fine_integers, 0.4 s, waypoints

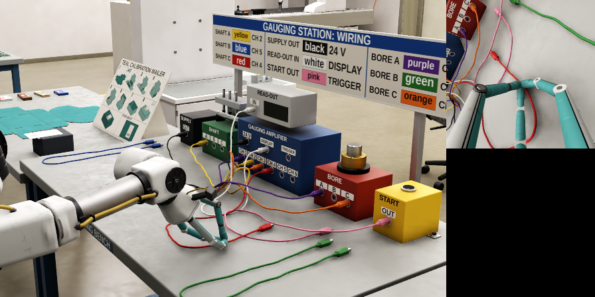R 561 -356 868, 67 24 -71, -66 -24 -71, 0, tips 0 -2 200, 5 3 200, -5 3 200. Base. Camera 61 -1521 1447, 38 88 -28, 92 -40 -1
56058,-35567,86820,-19944,13982,-5861,0,0,-248,20044,505,273,20034,-500,280,20012,0,0,0

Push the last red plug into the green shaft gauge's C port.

55843,-35539,86839,-19971,13888,-5763,2940,0,1821,19120,-1992,-1172,18778,1898,-1064,18757,10,-36,0
